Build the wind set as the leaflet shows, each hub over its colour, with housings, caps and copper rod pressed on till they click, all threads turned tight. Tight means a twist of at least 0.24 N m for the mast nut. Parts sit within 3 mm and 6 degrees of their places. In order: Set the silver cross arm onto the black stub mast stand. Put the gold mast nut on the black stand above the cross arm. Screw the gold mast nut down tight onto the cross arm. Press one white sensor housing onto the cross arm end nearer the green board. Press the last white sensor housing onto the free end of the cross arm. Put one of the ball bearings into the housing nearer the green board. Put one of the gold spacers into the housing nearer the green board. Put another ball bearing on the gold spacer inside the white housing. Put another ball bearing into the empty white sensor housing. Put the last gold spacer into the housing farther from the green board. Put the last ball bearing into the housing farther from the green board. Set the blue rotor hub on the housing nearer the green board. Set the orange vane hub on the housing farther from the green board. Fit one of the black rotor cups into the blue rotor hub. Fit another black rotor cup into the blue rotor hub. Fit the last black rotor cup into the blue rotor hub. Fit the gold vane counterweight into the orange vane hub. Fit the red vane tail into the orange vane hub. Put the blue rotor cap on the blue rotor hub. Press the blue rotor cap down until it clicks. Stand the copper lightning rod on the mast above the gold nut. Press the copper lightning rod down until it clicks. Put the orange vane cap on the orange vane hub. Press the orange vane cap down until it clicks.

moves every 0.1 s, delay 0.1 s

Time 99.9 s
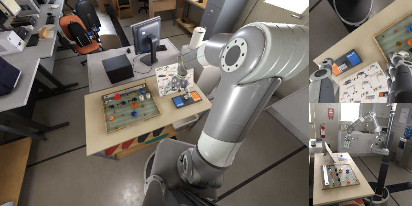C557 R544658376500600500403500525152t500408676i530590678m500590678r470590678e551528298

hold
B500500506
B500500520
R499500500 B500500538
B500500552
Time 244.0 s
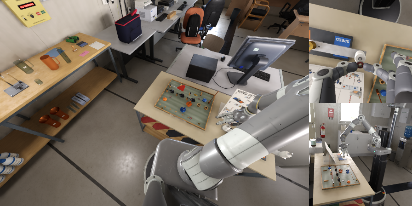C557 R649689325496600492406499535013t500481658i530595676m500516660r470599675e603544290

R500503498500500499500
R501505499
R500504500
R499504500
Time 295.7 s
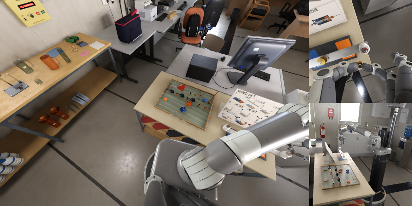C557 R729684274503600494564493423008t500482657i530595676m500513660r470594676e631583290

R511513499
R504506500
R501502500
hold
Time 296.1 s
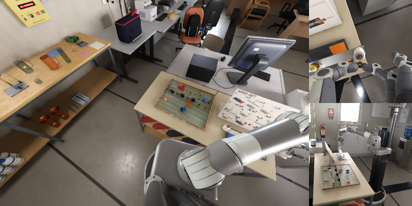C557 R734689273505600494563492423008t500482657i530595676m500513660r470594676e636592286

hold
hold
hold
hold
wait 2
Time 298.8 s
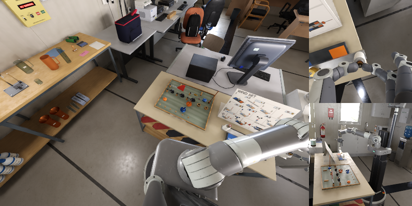C557 R736694275503600497564496423008t500482657i530595676m500513660r470594676e639599282

Rt500497500m500502500
Rt500496500m500504500
Ri500512494m500506500r500513494
Ri500517491r500517491
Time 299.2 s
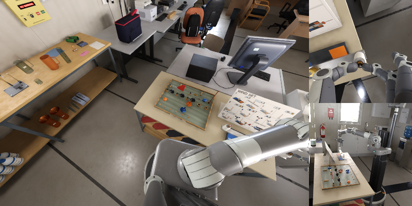C557 R736694275503600497564496423011t500480658i530595676m500515660r470594676e639599282

Ri500517490r500520488
Ri500516489r500518488
Ri500513490r500514490
Ri500510492r500509493
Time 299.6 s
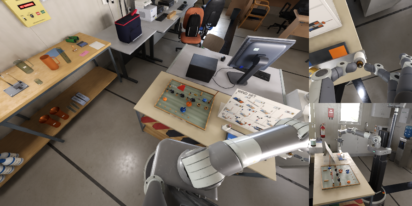C557 R736694275503600497564496423018t500479657i530613666m500519660r470615664e639599282

Ri500506495
R500499500r500502498
R500494500
R498486501i500501499r500501499
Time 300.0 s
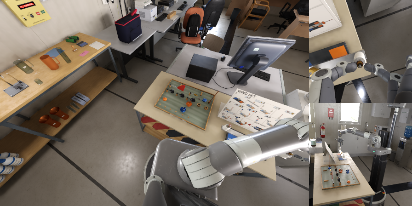C557 R736694275503600497564496423018t500478658i530623658m500520660r470624658e639599282

R491476504500496500500
R482469507500492500500
R469473513500487500500e478455526
R458482517499482501500e471453528
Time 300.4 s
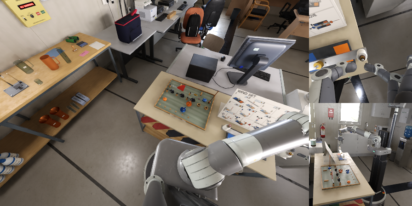C557 R732684276504600498568496427018t500478658i530624657m500520660r470624657e635588285

R453490522499479501500e469455524
R451495524499478502500
R451497525499477502500
R452497527499477502500
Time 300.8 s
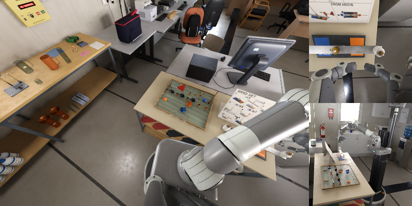C557 R713679285504600498587496451018t500478658i530624657m500520660r470624657e621568296

R453496528499477502500
R455496529499476502500
R456497531500476502500
R457497532500476502500
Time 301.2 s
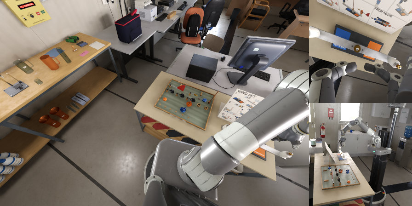C557 R692678297503600499599497485018t500478658i530624657m500520660r470624657e607554300

R458496534500476502500
R459496535499476501500
R460497537499476501500
R462497539500476501500
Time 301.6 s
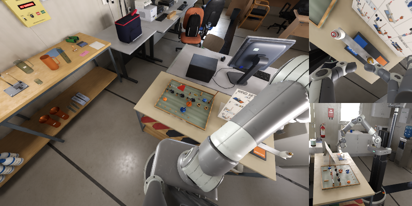C557 R673676312502600499597498522018t500478658i530624657m500520660r470624657e596545301

R464496540500476501500
R464496540500476502500
R466496542500476501500
R468497544500476501500
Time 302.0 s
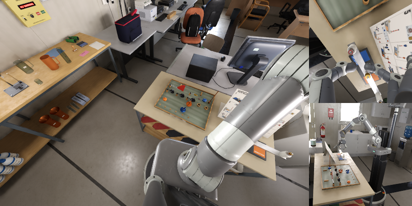C557 R657675329501600500582499557018t500478658i530624657m500520660r470624657e587540302

R470497545500476501500
R472497545501476501500
R473497546501476501500
R474497548500476501500
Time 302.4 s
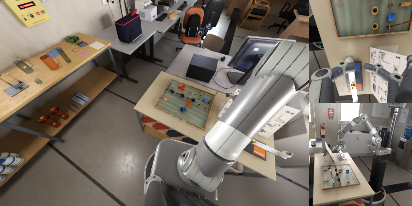C557 R643673349501600500556499583018t500478658i530624657m500520660r470624657e581540305

R476498550500477500500
R478501549501477500500
R481508547501478501500
R483517546501479500500
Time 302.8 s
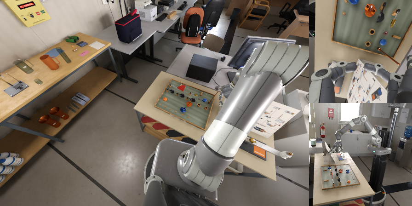C557 R632673370500600500522500598018t500478658i530624657m500520660r470624657e579544312

R486528542501482500500
R488537536501484500500
R490541532501486500500
R491543531502486500500
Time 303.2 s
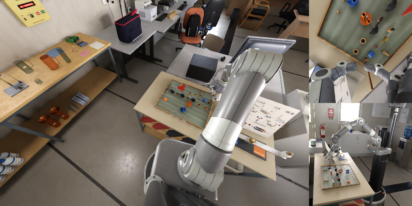C557 R625684389499600500493500600018t500478658i530624657m500520660r470625657e582556323

R492543532502486500500e504539524
R493542532501487500500
R494540529501489499500
R495536524502490499500
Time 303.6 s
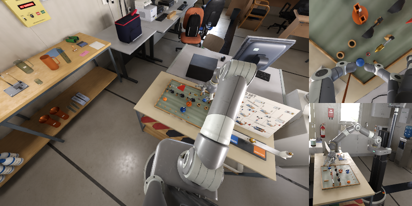C557 R621703403499600500472499596018t500478658i530624657m500520660r470625657e584574334

R497527515502494500500
R500518506501498500500
R501508501
R500502500
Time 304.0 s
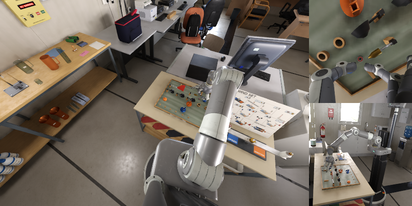C557 R620715411499600501463499593018t500478658i530624657m500520660r470625657e585587339

hold
hold
hold
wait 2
R500504500
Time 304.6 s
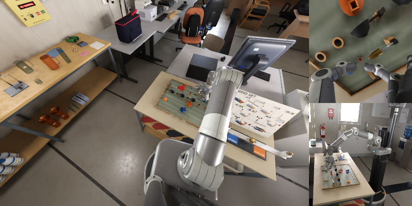C557 R620716411499600502463498593018t500478658i530624657m500520660r470625657e585587339

R500509500
R500516500
R501518500
R500516500
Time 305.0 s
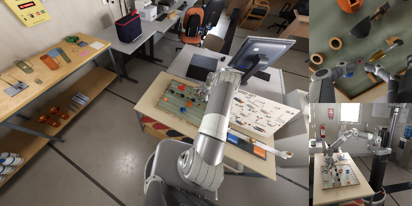C557 R620721411499600501463498593018t500478658i530624657m500520660r470625657e585590340

R500510500
R500505500
hold
hold
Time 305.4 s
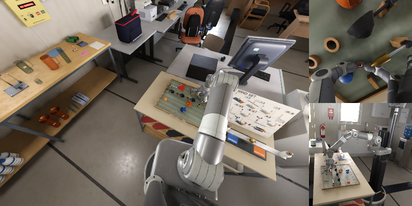C557 R620725411499600502463498593018t500478658i530624657m500520660r470625657e586594341

hold
Rt500505500m500495500
hold
Rm500495500
Rt500500499i500500501m500498498
Rt500502498i500496503m500495497r500495504
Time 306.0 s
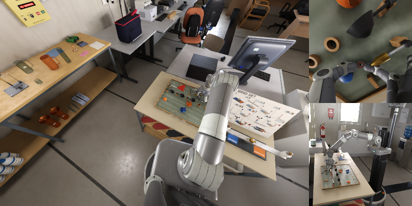C557 R620724411499600502463498593014t500480659i530624657m500518661r470625657e586594341

Ri500493506m500494496r500493506
Rt500504498i500493506m500494497r500493506
Ri500492506r500492506
Ri500492506r500492506
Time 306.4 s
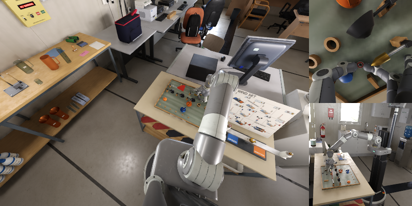C557 R620725411499600502463498593014t500480658i530619661m500517660r470619662e586594341

Ri500492506r500492506
Ri500492505r500492505
R500497499i500492505r500492505
R500492499i500492505r500492505
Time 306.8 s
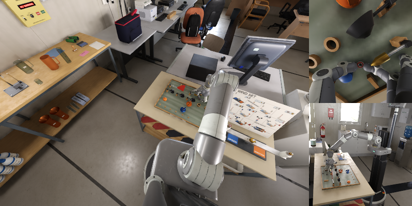C557 R620724411499600502463498593014t500480658i530611668m500517660r470611668e586594341

R500481499i500492505r500492505
R500468500i500492505r500492504
R502457497
R504452491500501500500
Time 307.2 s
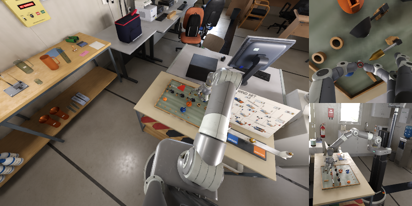C557 R620716411499600502463498593014t500480658i530601674m500517660r470601674e585587339

R508452484500503500500i500499500r500496502
R512455475499505500500
R515458470499507500500
R515459470499507500500i500498501m500494498
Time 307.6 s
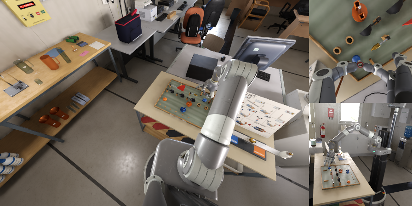C557 R623696404500600503467498594014t500480658i530598675m500517660r470596676e584569332

R516458470499507500500
R516458470499507500500
R517462468500507500500
R520467465500508500500
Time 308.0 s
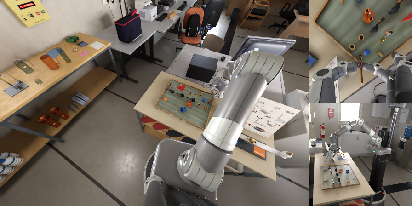C557 R630677391500600503477498597014t500480658i530596676m500517661r470595676e583554320

R523474461499509500500
R526482458499510500500
R527487457500510500500
R529487456500510500500
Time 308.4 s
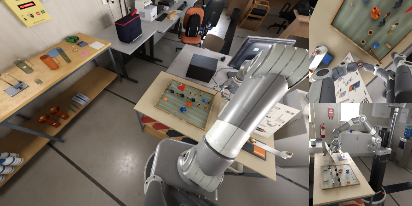C557 R640665374501600503490497599014t500480658i530596676m500517661r470595677e584543309

R529489456500510500500
R529495457500510500500
R531501458500510500500
R532506458499511500500
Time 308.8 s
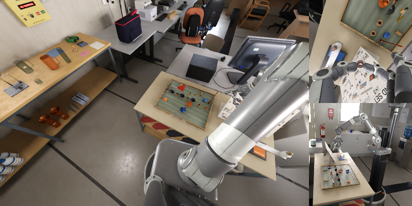C557 R653661354502600504506496600014t500480658i530596676m500517661r470595677e587539300

R533509459499511500500
R533510459500511500500
R533510460501510500500
R534510460501510499500
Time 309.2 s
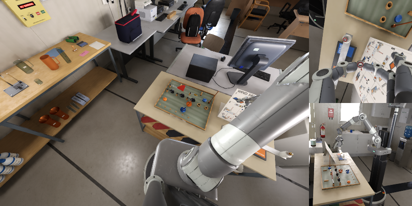C557 R667665336502600503522497597014t500480658i530596676m500517661r470595677e594540295

R535510461500511499500
R536510462500511500500e521513495
R537510463501510500500
R537511462501510499500
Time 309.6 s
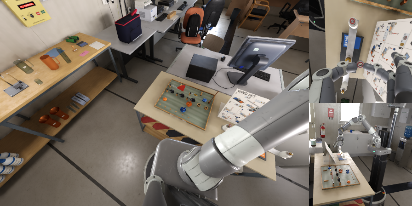C557 R683669319503600504538496592014t500480658i530596676m500517661r470595677e603545292

R537510463500510499500
R538510464500510499500
R539510465501511499500
R539510466501511499500
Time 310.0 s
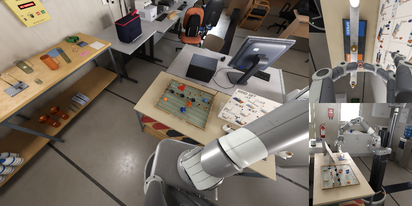C557 R700674303504600504551495586014t500480658i530596676m500517661r470595677e614553287

R540510467501510499500
R540510467501510499500
R541510467501510499500
R542510468501510499500
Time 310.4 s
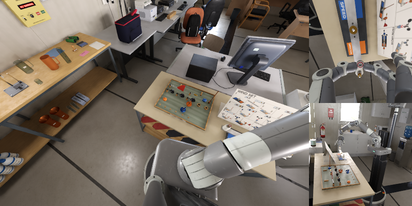C557 R717678288505600504565494576014t500480658i530596676m500517661r470595677e626565281

R538513472501509499500
R532519477501508499500
R523520484500506499500
R514516491500503499500
